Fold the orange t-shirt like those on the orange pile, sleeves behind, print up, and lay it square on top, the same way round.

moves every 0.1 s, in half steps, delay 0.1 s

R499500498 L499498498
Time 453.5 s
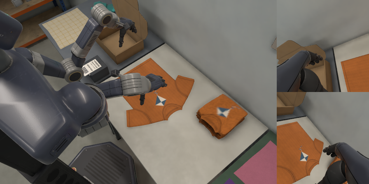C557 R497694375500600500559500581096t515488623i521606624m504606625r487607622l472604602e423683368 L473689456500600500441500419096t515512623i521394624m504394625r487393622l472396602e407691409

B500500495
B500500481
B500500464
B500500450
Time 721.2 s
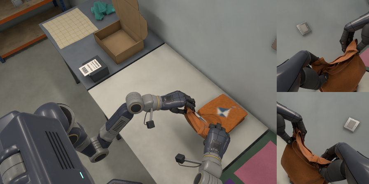C557 R554705332517579560540439569003t518543622i522562626m503561625r488557622l473557609e499732239 L536704356562578498423561483003t518456622i522437627m504438625r488444622l472443609e433732329

R508498505 L507500504
R509498508 L509500508
R511498509 L512498510
R514498512 L513498513
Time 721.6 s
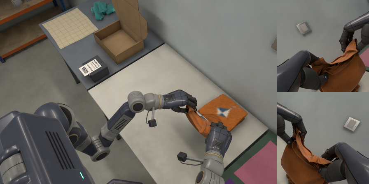C557 R557705333517579560540439569003t518543622i522562626m503561625r488557622l473557609e502732240 L539704358562578497422561483003t518456622i522437627m504438625r488444622l472443609e435732330

R517498514 L515498514
R521498516 L519498515
R522498517 L522498517500498500500
R524498518500498500500 L523498520
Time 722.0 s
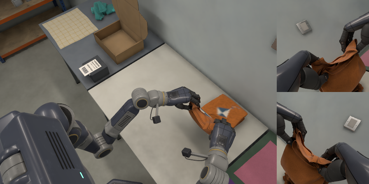C557 R561705337517579559540439569003t518543622i522562626m503561625r488557622l473557609e506730242 L544704361562579498422561483003t518456622i522437627m504438625r488444622l472443609e439731333

R526498519 L526498522
R529498521 L528498523
R530498524 L528498523501498498500
R531498525 L530498524
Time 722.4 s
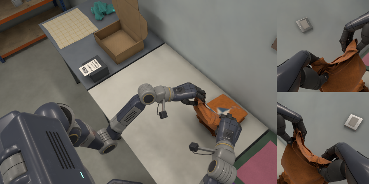C557 R568705342516579560539440569003t518543622i522562626m503561625r488557622l473557609e513728245 L550704367562578498423561483003t518456622i522437627m504438625r488444622l472443609e444729337

R534498525501500498500 L532498524
R534498525 L533498526
R536498526t501519491i499484495m501492497 L535498527
R537498527t500514494i499487496m501494498 L536498529500498500500
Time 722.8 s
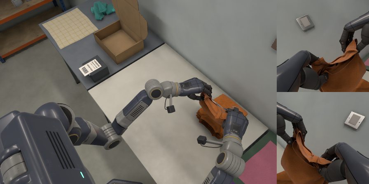C557 R576705348516579560539439569003t518544622i522562626m504561625r488557622l473557609e519724249 L558704373562578498423561482003t518456622i522437627m504438625r488444622l472443609e450725342

R536498529t500516492i499485495m501493497 L537498527
R536500529t501521490i499483494m500492497r500498500 L537498527t500480491i499519493m501507497
R537500527t502525487i498480493m500490496l500499500 L536500529t500481491
R539502528t502529484i498478491m500489495 L536502529t500480491
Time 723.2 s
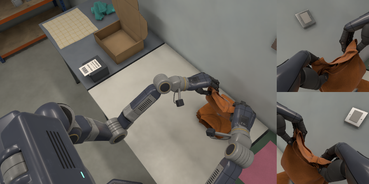C557 R585705355516579560539439569003t518543622i521562626m504560626r487556622l472557609e526719253 L567705379562579499423561482003t518456622i522437627m504438625r488444622l472443609e456721346

R537502527m501489495 L537502527t501476488i498522492m500508497
R537502527t503530483i500478491 L537502527t501472485i498524490m500509496
R536504526t504533480i499475489m501488494r500498499 L535502527t502469481i497526488m500511495
R534504525t504537476i498473487m501486493 L533504526t502466478i496529487m500512494
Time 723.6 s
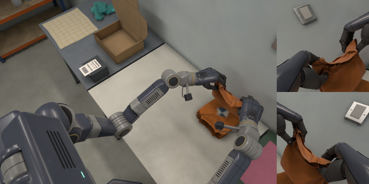C557 R594706362516579560539439569002t519544622i525561626m504560626r487556622l472556609e531713258 L576706385562579498423561482002t520456622i527438626m504438625r488444622l472443609e462715350

R532504524t502535479i495475489m501487494l500499500 L532504524i492527488
R531504523t500529484i493480492m501489495 L531506523t500473485i493523491m501510496l500501500
R531508523t500524488i496481493m500490496 L531508523t502469482i497527489m501511496r500502499
R531508523t501528484i497478491m500488495 L529508521t503466478i496529487m501512495
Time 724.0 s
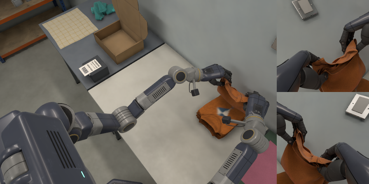C557 R601708367516579560539439569002t518544622i523562626m504560626r487555622l472555609e535707263 L584708391562578499423561482002t517455622i520437627m504439625r487445622l472444609e467709354

R527512520t502532481i497475489m501487494r500498500 L526510519t504464476i499531486m501513494
R523514515500500500500t504536478i498473488m501486494 L522514517
R517514511t505537476i501472487m501486493 L517514514
R512512508 L511514509
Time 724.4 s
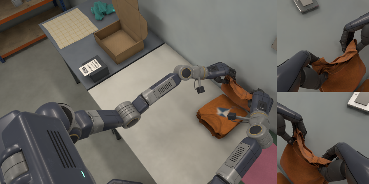C557 R607711371515579560539439570002t518544622i521562626m503560626r487555622l472555609e538701267 L589711395562578499423561482001t518455622i522437627m505439625r487445622l472444609e471704355

R507514504l500499500 L507514504t503466479i498529487m500512495
R503516502t504534480i500474489m502487494 L505514503t501472485i498525490m500509496
R502514501t505537476i500471487m502485493 L503514502t500479490i499521492m500507497
R502510501t503532481i500475489m501487494 L500512500t500485494i500518494m500506498
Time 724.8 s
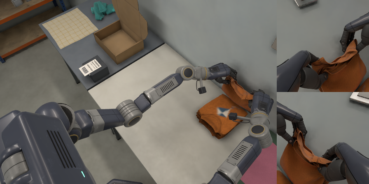C557 R609715373516578560539439569002t518544622i521562626m504560626r487555622l472554609e538700269 L591715396562578499423561482002t518455622i521437627m504439625r487445622l472444609e473703356

R500508500t501525487i499479492m500489495r501498499 L498510499
R498506499t500518492i499483494m500491496 L498506499t499484493i498518494r500502500l500501500
Rt500516493i499484495m501492497 Li498518494
L497498498
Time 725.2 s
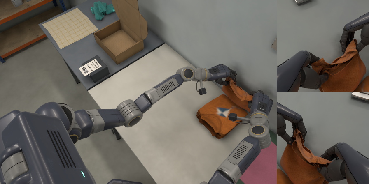C557 R609717373516579560539439569003t518543623i522562626m504560626r488554622l472554609e537699270 L591716397562578499423561482003t518456623i521437627m504439626r487446622l472445609e473703355

hold
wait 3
R495496497
L495496497
R496496495
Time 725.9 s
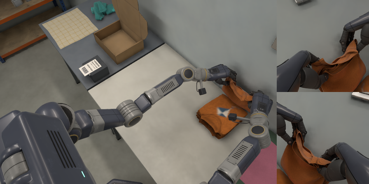C557 R609717373516578560539439569003t518543623i522561626m504560626r488554622l472554609e537700270 L591716396562578499423561482003t518456623i521437627m504439626r487446622l472445609e473703355

hold
hold
hold
R493498496 L493496496
R490498493501500498500 L490496493501500498500
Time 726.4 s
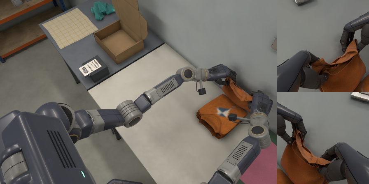C557 R609717373516579560539439569003t518543623i522561626m504560626r488554622l472554609e537700269 L591716396562578499423561482003t518456623i521437627m504439626r487446622l472445609e472703355

R488498490 L489498491
R486498488 L488498490
R486496488501500498500 L486500488501500498500
R484498487 L483498489
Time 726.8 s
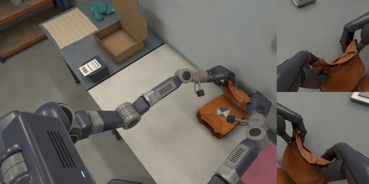C557 R607717371517578560538438569003t518543623i522561626m504560626r488554622l472554609e536704267 L589716394563578499424562482003t518456623i521437627m504439626r487446622l472445609e470707354

R484500487501500498500 L484500487501500498500
R483502486 L484500487
R483502486503500499500 L483502486501500498500
R481504485502498497500 L481504485502500497500
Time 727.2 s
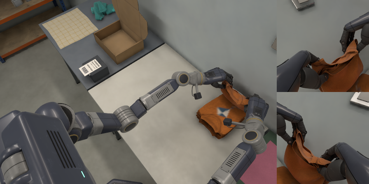C557 R604717368517577561538437568003t518543623i522562626m504560626r488554622l472554609e533708264 L586717392564577500424563483003t518456623i521437627m504439626r487446622l472445609e467711352

R481506485502498497500 L481508485502500497500
R481508485502500497500 L481510485502500497500
R481510485502500497500 L481510485502500497500
R481510485502500497500 L481510485502500497500
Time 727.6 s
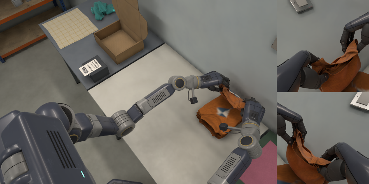C557 R600720365519576562535435568003t518543623i522562626m504560626r488554622l472554609e530713260 L582719389566575501426565484003t518456623i521437627m504439626r487446622l472445609e463716349

R481512485505500496500 L480512487503500495500
R481514485505500496500e486518481 L480514487503500495500
R483514486503500495500 L483514486503500495500
R482514488503500495500 L484514487503500495500
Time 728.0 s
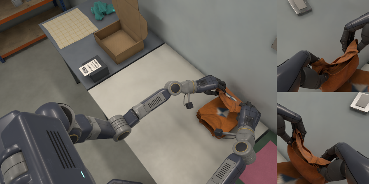C557 R596723362521573565533432566003t518543623i522562627m504560626r488554622l472554609e526718256 L578722386568573503428568485003t518456623i521437627m504439626r487446622l472445609e458720346

R484514487 L483516489504500498500
R484516487502500497500 L482516488502500497500
R484516487503500495500 L484516487503500495500
R486518488503500495500 L486516488
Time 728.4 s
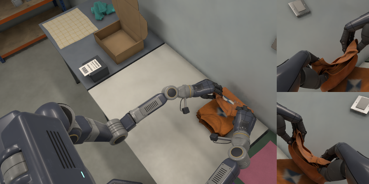C557 R593727360524571566531430564003t518543623i522562627m504560626r488554622l472554609e522721254 L575726384571571505430570487003t518456623i521437627m504439626r487446622l472445609e454723343

R487516491502500497500 L488516490502500497500
R488516492502500497500 L488516492503500495500
R488514492502500497500 L488516492
R488514492502500497500 L490514493502500497500
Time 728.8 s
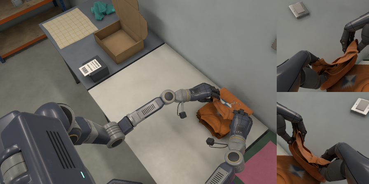C557 R591730359526569567529428563003t518543623i522562627m504560626r488554622l472554609e518724252 L573730382572569506432572488003t518456623i521437627m504439626r487446622l472445609e451725341

R490514493502500497500 L490512493
R492514495502500497500 L492514495502500497500
R493512496 L493512496
R494510494503500499500 L493510496501500498500
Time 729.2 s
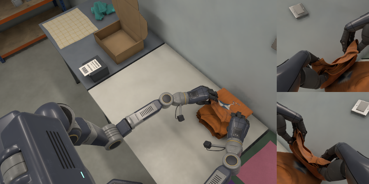C557 R589734358527568568528427562003t518543623i522562627m504560626r488554622l472554609e516725251 L571733381574567507434574489003t518456623i521437627m504439626r487446622l472445609e449726339

R493508496504500498500 L493508496501500498500
R495506497 L495508497
R497502498 L497504498501500498500
hold
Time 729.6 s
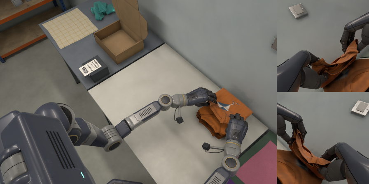C557 R589735357528566569527425561003t518543623i522562627m504560626r488554622l472554609e514726251 L571735381574566508434575490003t518456623i521437627m504439626r487446622l472445609e449727338

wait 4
R498498499
hold
R500498500
hold
hold
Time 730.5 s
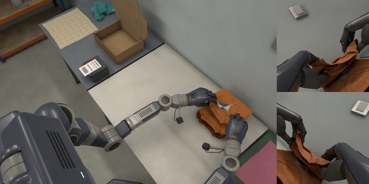C557 R589735357528566569527425561003t518543623i522562627m504560626r488554622l472554609e515725251 L571735381575566508435575490003t518456623i521437627m504439626r487446622l472445609e449727338

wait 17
R497500498 L497500498
R495504497501500498500 L495502497501500498500
R493506496502500497500 L493504496
R493506493 L492508495504500498500
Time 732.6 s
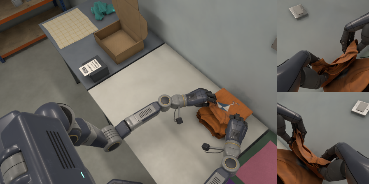C557 R588737357528566570526425560003t518543623i522562627m504560626r488554622l472554609e514726251 L570736381575566508435575490003t518456623i521437627m504439626r487446622l472445609e448727338

R493508493502500497500 L493508493
R494508494 L493510493502500497500
R492510495502498497500 L492510495502498497500
R492510495502498497500 L492510495502498497500
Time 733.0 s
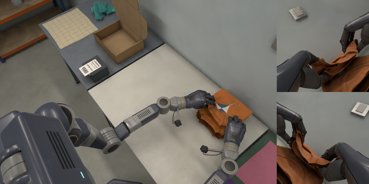C557 R587739356529564571524423559003t518543623i522562627m504560626r488554622l472554609e512727251 L569739379576564510437577492003t518456623i521437627m504439626r487446622l472445609e447728336

R493510496502500497500 L493508496502500497500
R495508497502500497500 L493508496502500497500
R495506497 L495506497
R497504498501500498500 L495506497501500498500
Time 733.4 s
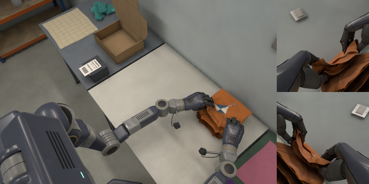C557 R586741355530563572523422558003t518543623i522562627m504560626r488554622l472554609e510727251 L568740379578562511438578493003t518456623i521437627m504439626r487446622l472445609e446729334

R497502498
hold
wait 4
L500500500
hold
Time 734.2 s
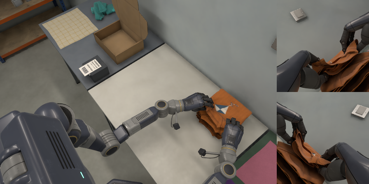C557 R586741355531562572522422558003t518543623i522562627m504560626r488554622l472554609e510728251 L568741379578562511439579493003t518456623i521437627m504439626r487446622l472445609e446729334

hold
hold
R501494503 L503494499
R501490506t499510496i499488496m501494497r500501500l500502500 L506490499t499491496i499514496m500505498r500499499l500498500
R500490507t497498500i499495498m500498499r500504500l500506500 L506490499t498503500i500507498m500502499r500495499l500494500
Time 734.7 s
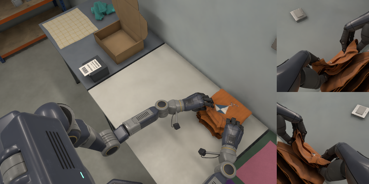C557 R586740356531562572522422558003t518543623i522562627m504560626r488554622l472554609e510727251 L569740379578562511439579493003t518456623i521437627m504439626r487446622l472445609e447729334

R499492504t497491501i499499499m500501499r500506499l500508500 L504492501t497510501i500502498m500500499r500493500l501493500
R501492503t497487501i500503499m500504499r500509499l500507500 L503492499t497513501i500498498m500497499r500491500l500493500
R501492503i500502499m500503499r500505500l500505500 L503492499t498509501i500498499m500498500r500496500l500496500
R501492503t499489500i500506500m500506500r500507500l500507500 L503492499t499511500i500493500m500494500r500494500l500493500
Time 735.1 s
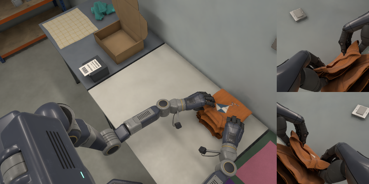C557 R587739357531562572522422558015t515532624i521562625m504562625r488562621l472563609e511727252 L570739379578562511439579493015t515468624i521438625m504438625r487437622l472437609e447728335

R501494503t499494500i500503500m500504500r500504500 L503494499t500504500i500496500m500496500
R501494503t500491500i500506500m500506500r500506500l500507500 L503494499t500506500i500494500m500494500r500494500l500493500
R499494502i500504500m500504500 L503494499
R499494502t500490500i500506500m500506500r500506500l500506500 L503492499t500505500i500494500m500494500r500494500l500494500
